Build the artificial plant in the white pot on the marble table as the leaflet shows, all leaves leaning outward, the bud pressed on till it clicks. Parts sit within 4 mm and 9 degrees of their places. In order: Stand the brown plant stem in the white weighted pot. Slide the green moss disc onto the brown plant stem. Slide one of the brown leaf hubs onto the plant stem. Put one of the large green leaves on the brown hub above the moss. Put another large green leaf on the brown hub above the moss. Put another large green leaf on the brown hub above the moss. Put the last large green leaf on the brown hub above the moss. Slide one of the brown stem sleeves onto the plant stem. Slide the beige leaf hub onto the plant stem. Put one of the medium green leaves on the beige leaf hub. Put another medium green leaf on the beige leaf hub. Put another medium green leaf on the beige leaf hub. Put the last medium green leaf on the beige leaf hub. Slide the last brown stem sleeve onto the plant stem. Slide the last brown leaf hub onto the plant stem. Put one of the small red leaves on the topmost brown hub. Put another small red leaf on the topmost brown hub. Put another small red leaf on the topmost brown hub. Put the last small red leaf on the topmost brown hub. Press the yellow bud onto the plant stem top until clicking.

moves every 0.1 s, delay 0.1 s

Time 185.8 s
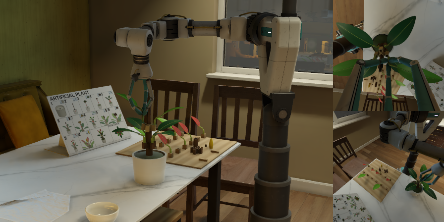C512 R478603710501598518429488569004t500492699i507503699m492505699e505524781

hold
hold
R501500498501499500500
R503501497501498499500
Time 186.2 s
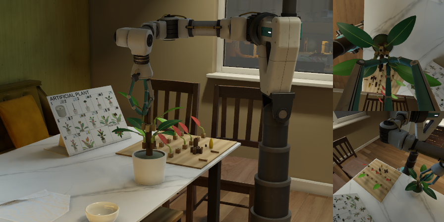C512 R478603710501598518428488569004t500492699i507504698m492504699e505524781

R504503495502497499500
R504504495501497499500
R503505496
R501505498
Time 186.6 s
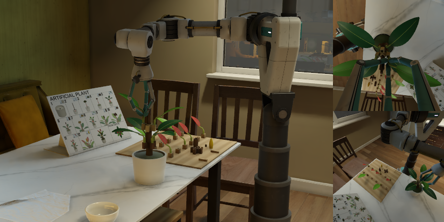C512 R479604709502598520426488566004t500492699i507504698m492504699e504525779

R501506500
R501506500
R502506500
R502506500
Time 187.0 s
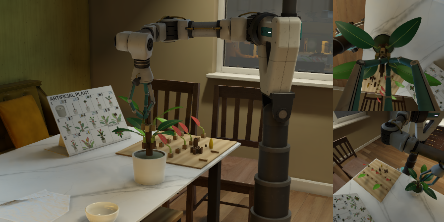C512 R479606709502598520426488566004t500492699i507504698m492504699e504526779

R501506500
R501506500
R501506500
R502505500
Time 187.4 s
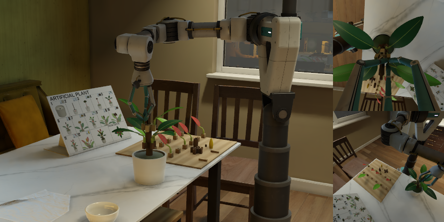C512 R479609709502598520426488566004t500492699i507504698m492504699e504528779

hold
hold
hold
Rt500505499i494496498m507497498
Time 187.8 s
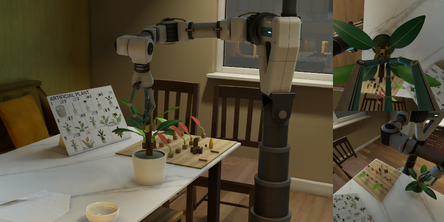C512 R479610709502598520426488566004t500492699i507504698m492504699e504528779

Rt500502499i498499499m502499499
Rt500499500i501500500m499500500
Ri501501500m499500500
Rt500498500i501501500m498500500
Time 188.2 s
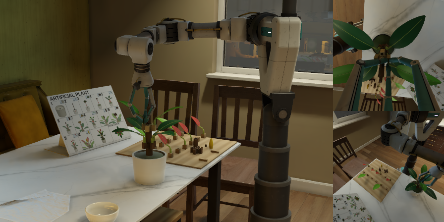C512 R479610709502598520426488566007t500491699i508504699m491505699e504528779

Rt500498500i502501500m498501500
Rt500497500m498501500
hold
R501498499t500498500
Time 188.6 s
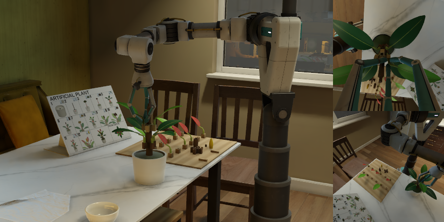C512 R479610709502598520426488566012t500488699i510506699m488506699e504528779

R500495498i501501500
R500490497t500499500m500501500
R500485495
R500482493i501501501
R497480489
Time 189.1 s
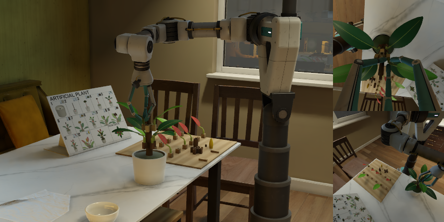C512 R479607709501598520426488566014t500486700i511506699m488507699e504526778

R494477485t500499500m499500500
R491472484
R490468485
R492468496500501499500
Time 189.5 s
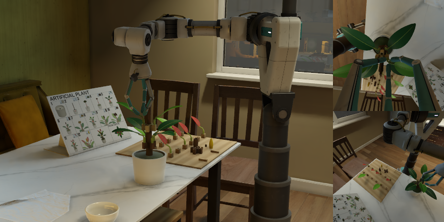C512 R476599704502598520426488566016t500486700i512507700m488507699e503522774

R494470511500503498500
R498478530499504497500
R501486546499505496500
R505496558498505496500
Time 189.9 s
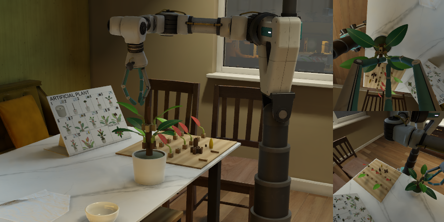C512 R474590709505598519428490569016t500485700i512507700m488507699e504519780

R507504564498505495500
R509512565499505495500
R509517564499505495500e526508550
R510522562500505495500
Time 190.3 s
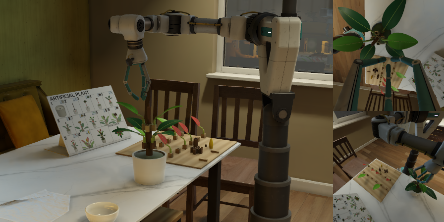C512 R476591728510598516431495572016t500485700i512507700m488507699e510521794

R509525561500505496500
R509530559499505496500
R509533558499505496500
R508537556499505496500
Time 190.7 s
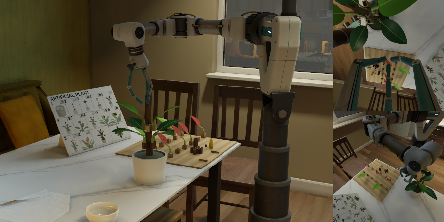C512 R480601751517598514436500577016t500485700i512507700m488507699e522526813

R508538554500505496500
R507541551500504496500
R507544549500504496500
R507547547500504496500
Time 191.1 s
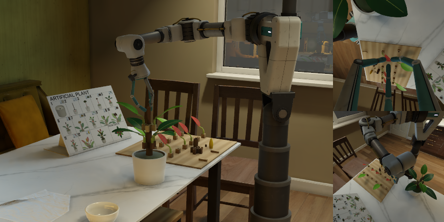C512 R482615770523597512440504580016t500485700i512507700m488507699e531531822

R507549545500505496500
R506549541500505496500e511514507
R505548538500504497500e508515504
R504545532500503498500e504513501
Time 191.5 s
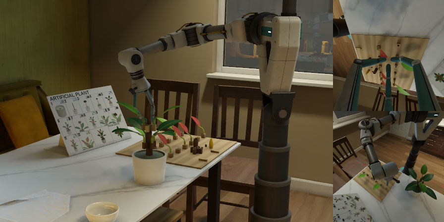C512 R484632785529595510445507583016t500485700i512507700m488507699e535536824

R504541527500502498500
R503534521
R503527516
R502516509
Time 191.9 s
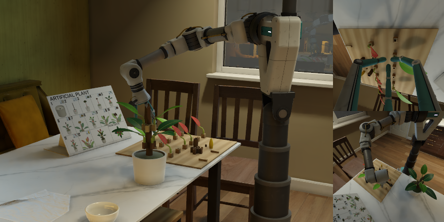C512 R485644794531594510448509585016t500485700i512507700m488507699e535539824

R502507504
hold
hold
hold
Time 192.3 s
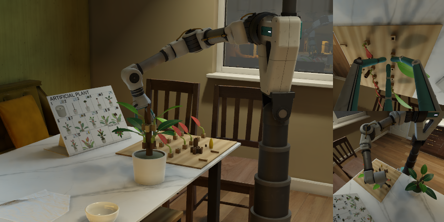C512 R485649796531595510447509585016t500485700i512507700m488507699e535541824

R503505501500501500500
R504512503
R505518505
R504519506500501501500
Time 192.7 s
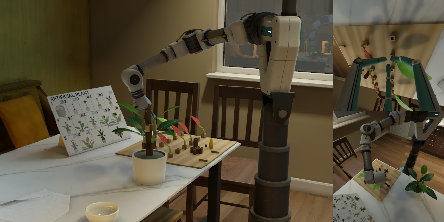C512 R486652797531594509448509585016t500485700i512507700m488507699e536542824

R503517507500501501500
R502515507
R501513505
R500511503
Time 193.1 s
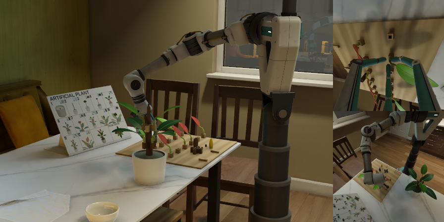C512 R486658800531595509449509586016t500485700i512507700m488507699e536545823

R501507501
R501503500
hold
hold
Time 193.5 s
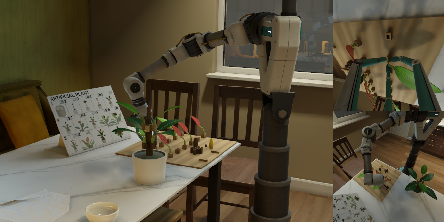C512 R486661800531595509449509585016t500485700i512507700m488507699e535546823

Rt500503500i497498500m503499500
Rt500505500i495497500m504498500
Rt500505500i495497500m504498500
Rt500505500i495497500m504497500
Rt500501500i499499500m501500500
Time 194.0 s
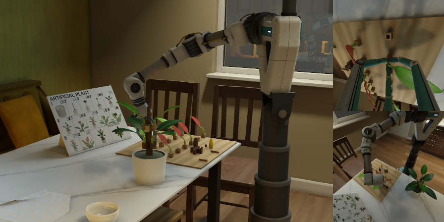C512 R486661800531595509449509585007t500490700i508505700m491505700e535546823

Rt500504498i494496497m506497497
Rt500508496i489493494m511494495
hold
Rt500508497i490494496
R501496499m510494496
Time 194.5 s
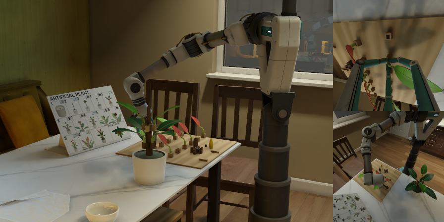C512 R486661800531595509449509585004t500491699i506504699m492505699e535546823

R501493499
R501489499
R501486499
R502484499
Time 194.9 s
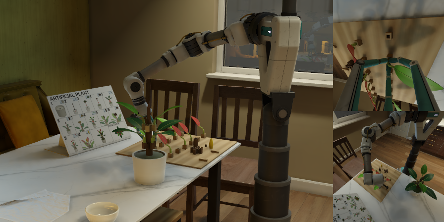C512 R486659800531595509449509586004t500491699i506504699m492505699e536545824

R502482499
R502484500
R501486500
R501491499
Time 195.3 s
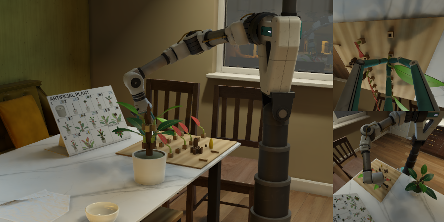C512 R486654801531595509449509586004t500491699i506503699m492505699e537542825

Ri492496497m509492496
hold
hold
R500490496500502500500t500507498i492496497m511492495
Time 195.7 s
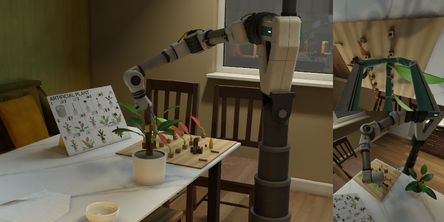C512 R486652801531595509449509585003t500492698i505502699m492505699e537542825

R499482491500504500500t500508498i491496497m512491495
R497473484501509501500i491496496m512491494
R497469478502514502500
R495465473502518502500
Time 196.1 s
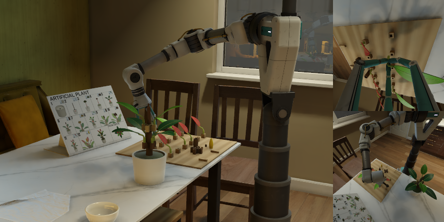C512 R485647797531595507454508589002t500492699i504502699m492505699e537540826

R495463469502521502500
R493461465502523502500
R493462463502524501500
R493462461502524501500
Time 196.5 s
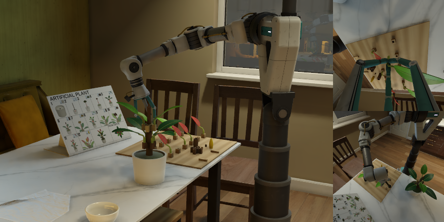C512 R483635787529596502477505597002t500492699i504502699m492504699e536537825

R493462460502523500500e490489493
R494463458502523500500i492497497m511491494
R494463457502523500500
R494465457502524500500
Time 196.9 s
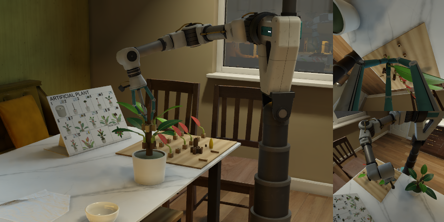C512 R480622773529596496505502600002t500492699i504503699m492504699e532533823

R494465457502524500500
R495465456501524499500
R496467456501523498500
R496468455501523498500
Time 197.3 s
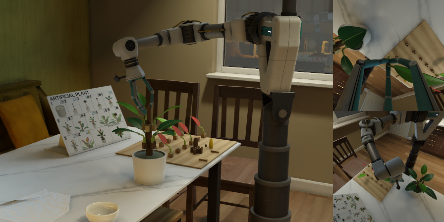C512 R478611758527596491532500595002t500492699i504503699m491504699e528531819

R497470454501523498500
R498472454501523498500t499508497i493497497
R499474454501523498500
R501477454501524497500e487492485
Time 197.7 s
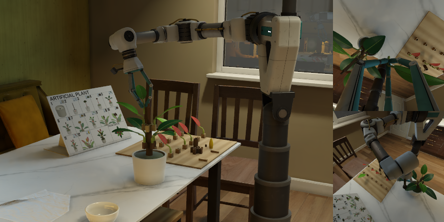C512 R477601742526595485557498582002t500493699i504503699m491504699e522529813

R503481454501524497500e487495484
R507488456501522496500e489497486
R510495460501519497500t499507498i494497498m512491495
R515507466500514497500
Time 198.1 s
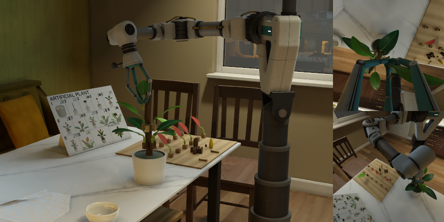C512 R477596727525595479576494564002t500493698i504503699m491504699e518527808

R519516471500510499500
R520521479t499508497m513491494
R517519485500502500500
R512513491
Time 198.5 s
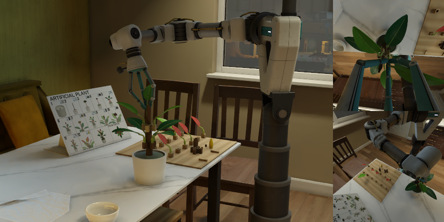C512 R482600718524594477583493556002t500493699i504503699m491504699e517530806

R507508495
hold
hold
hold
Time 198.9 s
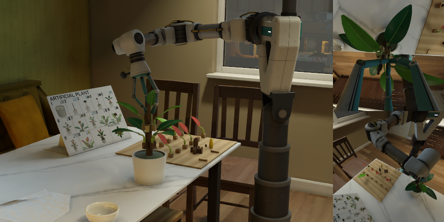C512 R485604716524594477583492555002t500493698i504503699m492505699e517531806

R502499499
R503500498501500503500
R504502496502500506500
R504503495502500507500
R503505496
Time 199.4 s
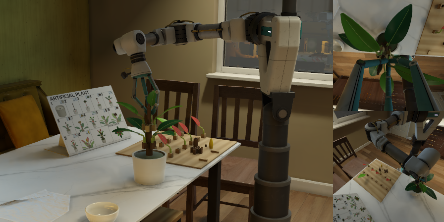C512 R485604715522595477583494555002t500493698i504503699m492505699e518531806

R501505498501500503500
R501506499
R501505499
R501505499500499500500
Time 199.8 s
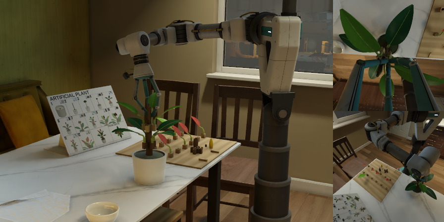C512 R485607715517596479583497555002t500493698i504503699m492505699e518531807

R501504499
R501504499500498500500
R501504499
R501505499
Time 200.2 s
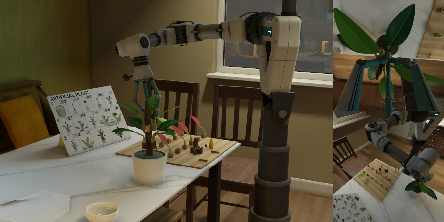C512 R485609715518596479582497556002t500493698i504503699m492505699e518532806

R501505500500499500500
R501505500500498500500
R501503499
R501502499
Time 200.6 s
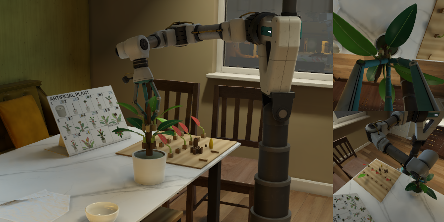C512 R485611715518596479581497558002t500493698i504503699m492505699e518533806

hold
R501499499
hold
hold
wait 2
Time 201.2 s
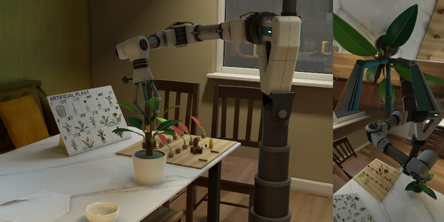C512 R485611715518596479581497558003t500492698i505504699m491505699e518533806

hold
Rt499506498i495497498
Rt500503499i498499499m506495497
Rt500499500i500501500m499500500
Ri501501500m499501500
Rt500498500i501501500m499501500
Rt500498500i502501500m499501500
Rt500497500i503501500m498501500
hold
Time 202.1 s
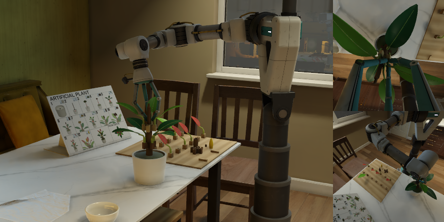C512 R485611715518596479581497558009t500490699i507505699m489507699e518533806

Rt500499500i503501500
R501498498501498500500t500499500i503502500m500499500
R501498498501496500500t500499501i503501500m500499500
R501497498502493501500t500498501
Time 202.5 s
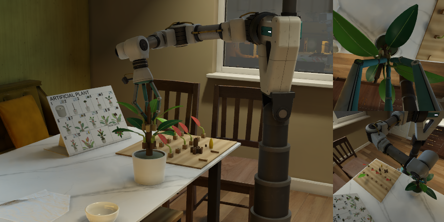C512 R485610715519596480580497560013t500488699i510507699m488506699e517533805

R501497498503491501500i502500500m500501500
R501497498503490501500
R501497497503490500500
R501497497503490500500
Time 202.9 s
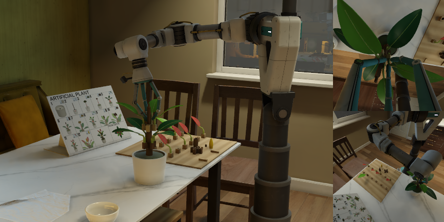C512 R485610715520597485573496568015t500487699i512507699m488507699e515532802

R501497498503490501500
R500497498503491501500
R500498498503493501500
R500496498502495500500
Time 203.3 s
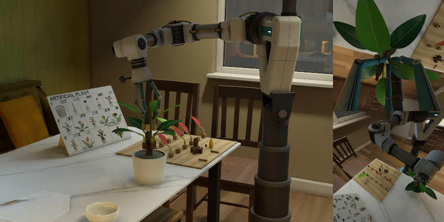C512 R485609715520597490566494575015t500487699i512507699m488507699e513531799

R499493498501496500500
R497488500
R494484502t500499500
R489479505
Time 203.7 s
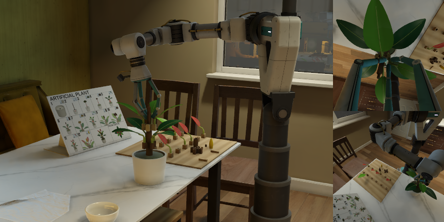C512 R484606715521597492563493577015t500486699i512507699m488507699e512530798

R485474509
R484471517501503500500
R486471526501505501500
R492474538502511501500
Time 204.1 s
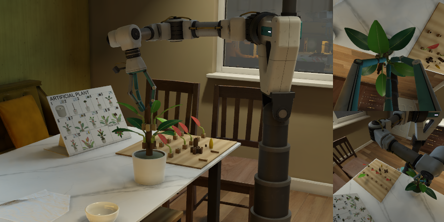C512 R478598720521598492565493576016t500486699i512507699m488507699e513526800

R500478548502516501500
R507485556502521501500
R512490561502523501500
R515495563503524501500e543495548
